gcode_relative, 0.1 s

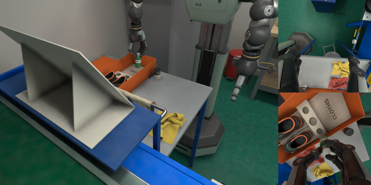R 483 -251 215, 0 0 -100, -89 45 0, 16, tips 0 -14 144, 23 9 144, 0 20 147, -23 8 144. L 521 313 215, 0 -1 -100, 100 1 0, 126, tips 0 76 145, 23 -74 147, 0 -74 147, -23 -74 147. Base. Camera 1274 372 711, -62 -49 -61, -59 80 -5

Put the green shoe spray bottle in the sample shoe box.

T1 G91 G1 X2.6 Y-6.6 Z-0.8 A0.0 B0.0 C3.7 S1.2
